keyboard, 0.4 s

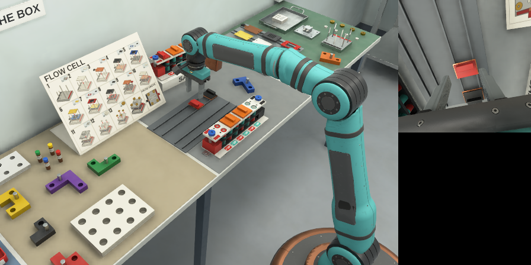R 13 947 1257, 0 100 0, -74 0 67, 52. Camera 1030, 2 68 73, 100 -3 0

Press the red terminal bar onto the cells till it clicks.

> d1 f15 w1
